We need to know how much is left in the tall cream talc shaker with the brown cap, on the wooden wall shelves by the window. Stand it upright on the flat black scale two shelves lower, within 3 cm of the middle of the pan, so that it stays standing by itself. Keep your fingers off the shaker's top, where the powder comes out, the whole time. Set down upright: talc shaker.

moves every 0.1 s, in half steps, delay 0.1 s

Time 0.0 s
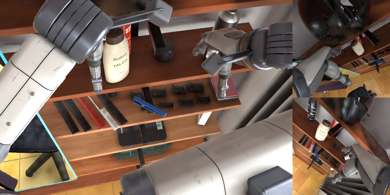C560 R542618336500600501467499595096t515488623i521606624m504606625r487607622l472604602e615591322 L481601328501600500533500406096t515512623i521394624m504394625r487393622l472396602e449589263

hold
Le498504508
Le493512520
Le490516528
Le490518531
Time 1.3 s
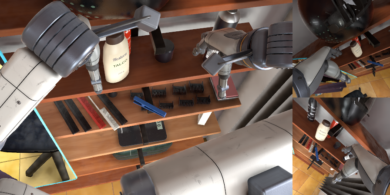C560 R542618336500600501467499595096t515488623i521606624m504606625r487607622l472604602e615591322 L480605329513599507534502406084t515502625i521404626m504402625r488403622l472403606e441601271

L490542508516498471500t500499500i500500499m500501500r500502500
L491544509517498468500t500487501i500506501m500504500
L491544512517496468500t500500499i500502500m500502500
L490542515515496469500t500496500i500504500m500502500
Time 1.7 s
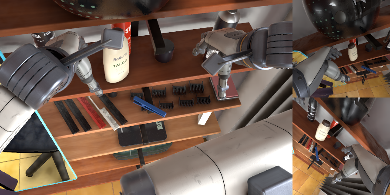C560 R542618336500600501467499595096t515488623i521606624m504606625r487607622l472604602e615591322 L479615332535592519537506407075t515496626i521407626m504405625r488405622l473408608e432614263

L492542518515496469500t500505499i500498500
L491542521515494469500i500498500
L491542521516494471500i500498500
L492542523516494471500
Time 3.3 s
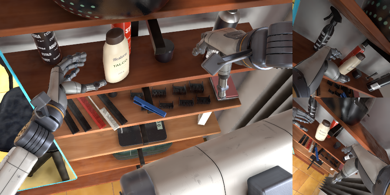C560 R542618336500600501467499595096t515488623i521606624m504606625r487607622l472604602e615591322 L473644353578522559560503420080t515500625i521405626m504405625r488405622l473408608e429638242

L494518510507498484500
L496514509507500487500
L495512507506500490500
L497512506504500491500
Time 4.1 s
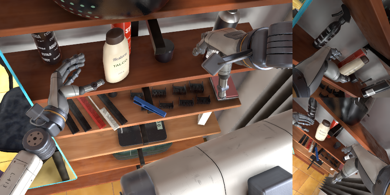C560 R542618336500600501467499595096t515488623i521606624m504606625r487607622l472604602e615591322 L471650357579502561561500421080t515500625i521405626m504405625r488405622l473408608e430651244

hold
hold
L500500500
hold
L505502504t500498500r500502500l499498499
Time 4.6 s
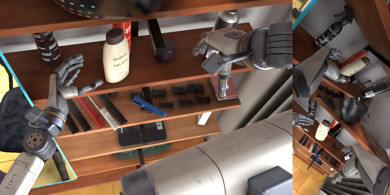C560 R542618336500600501467499595096t515488623i521606624m504606625r487607622l472604602e615591322 L471650357579500561561500421080t515500625i521405626m504405625r488405622l473408608e430654244

L516502512t500494500i500502500m500502500
L530502522t500499500i500499500m500501500r500504500l500499500e501520531
L544504535t500496500i500502500m500502500e507536549
L551506538t500498500i500503500m500503500r500503500l499500500e510540556
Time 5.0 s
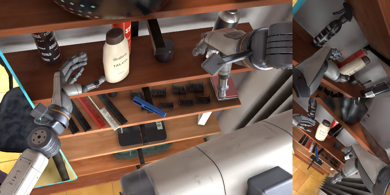C560 R542618336500600501467499595096t515488623i521606624m504606625r487607622l472604602e615591322 L475651361579500561561500421076t515497625i521406626m504407625r488408622l473408608e431658251

L548504537m500505500r500502500l500501501e514538554
L543502531t500497500i500504500m500505500r500504500l500503501e515532547
L530500522i500504500m500504500e512520534
L518500513500500500500i500504500
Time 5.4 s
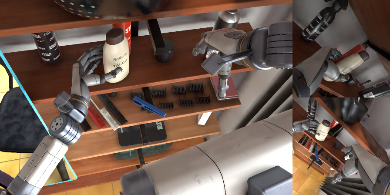C560 R542618336500600501467499595096t515488623i521606624m504606625r487607622l472604602e615591322 L485652368579500561561500421068t515494625i521410626m504412625r488412622l473411609e434665261

L507500505t500496500i500501500
Lt500499500i500501500
Lt500497500i500501500m500502500
Lt500498500i500503500m500504500r500503500l499500500
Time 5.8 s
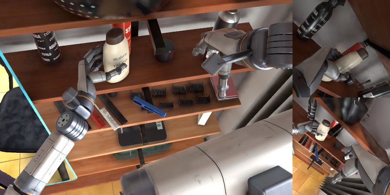C560 R542618336500600501467499595096t515488623i521606624m504606625r487607622l472604602e615591322 L487652369579500561561500421063t515491625i521413626m504413625r488413622l473413610e434666263

Lt500496500i500504500m500505500r500505500l499502499
Lt500496500i500504500m500505500r500505500
Lt500496500i500504500m500505500r500505500l500501499
Lt500496500i500505500m500505500r500505500l500504500
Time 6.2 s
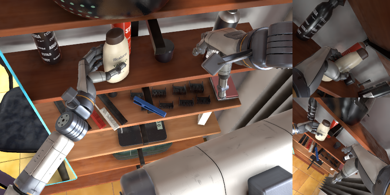C560 R542618336500600501467499595096t515488623i521606624m504606625r487607622l472604602e615591322 L487652369579500561561500421055t515488625i521417626m504419625r488418622l472415609e434666262

Lt500496500i500505500m500505500r500505500l500506500
Lt500496500i500505500m500505500r500505500
Lt500496500i500505500m500505500r500505500l500504500
Lt500501500i500505500m500502500r500505500l500505500
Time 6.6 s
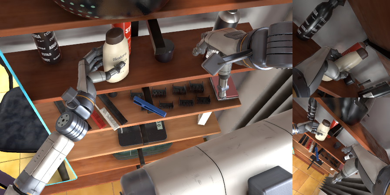C560 R542618336500600501467499595096t515488623i521606624m504606625r487607622l472604602e615591322 L487652369579500561561500421046t515484625i521423626m504424626r488424622l472421609e434666262

Li500506500m500500499r500505500l500505500
Li500506500m500499500r499500500l500505500
Lt500494499i500501499m500502499r500501500l500505500
Lt500490499i500501499r500501500
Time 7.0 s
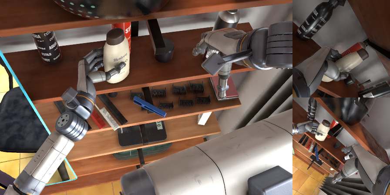C560 R542618336500600501467499595096t515488623i521606624m504606625r487607622l472604602e615591322 L487652369579500561561500421045t515486625i521428626m504425625r487427622l472427609e434666262

hold
Lt500493499m500502500
Li500503500
hold
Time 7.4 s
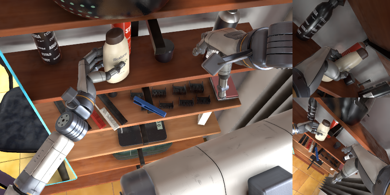C560 R542618336500600501467499595096t515488623i521606624m504606625r487607622l472604602e615591322 L487652369579500561561500421043t516484624i521426625m504426625r487427622l472429609e434666262

hold
Lt500491499i500504499
Lt500485498i500507499m500504499r500503499
L500494500t501478496i500510498m500505499l501501500
L500486500
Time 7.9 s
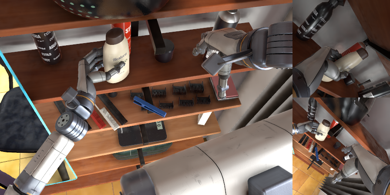C560 R542618336500600501467499595096t515488623i521606624m504606625r487607622l472604602e615591322 L487652369579500561561500421042t516484624i521427625m504427625r487427622l472429609e434666262

L500478500t501478496i500511498m500506499
L500478500l500501500
L500486500
L500494500
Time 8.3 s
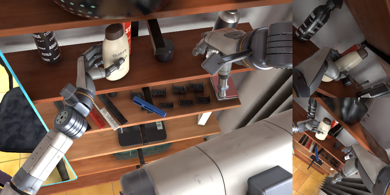C560 R542618336500600501467499595096t515488623i521606624m504606625r487607622l472604602e615591322 L487648369579500561561500421041t516483624i521427625m504427625r487427622l472429609e433663263

hold
hold
L498498485501500502500
L495498471502500503500
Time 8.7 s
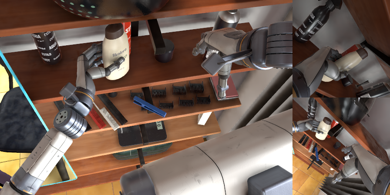C560 R542618336500600501467499595096t515488623i521606624m504606625r487607622l472604602e615591322 L487647369579500561561500421041t516483624i521427625m504427625r487427622l472429609e433663263

L491498450
L487498436502502503500
L490502437
L492504445502504499500
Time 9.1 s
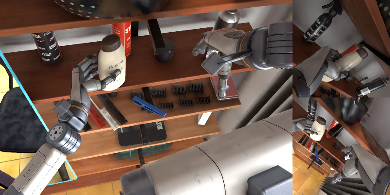C560 R542618336500600501467499595096t515488623i521606624m504606625r487607622l472604602e615591322 L485647356579502561561503421041t516483624i521427625m504427625r487427622l472429609e431659249

L491506450
L491514455500502500500
L492526461500504500500
L492536465
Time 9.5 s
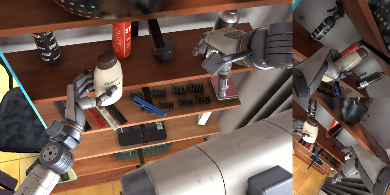C560 R542618336500600501467499595096t515488623i521606624m504606625r487607622l472604602e615591322 L483651346581501558558503419041t516483624i521427625m504427625r487427622l472429609e433657237

L491554468500500500500
L493576472500498500500
L496592477500496500500
L502598483500496500500
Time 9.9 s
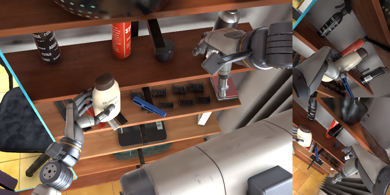C560 R542618336500600501467499595096t515488623i521606624m504606625r487607622l472604602e615591322 L482667340580501559559503420041t516483624i521427625m504427625r487427622l472429609e442669227

L507596487500496500500
L511598491500496500500
L516600496500496500500e560556492
L521596500500496500500m500507498l500502500
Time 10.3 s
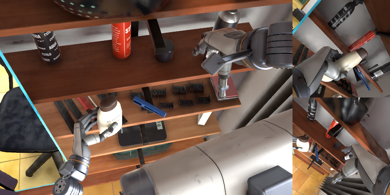C560 R542618336500600501467499595096t515488623i521606624m504606625r487607622l472604602e615591322 L484686338579501561561503421041t516483624i521427625m504427625r487427622l472429609e453680224

L525592504500494500500
L530590509498494501500
L532584512498496501500
L530576513500496500500
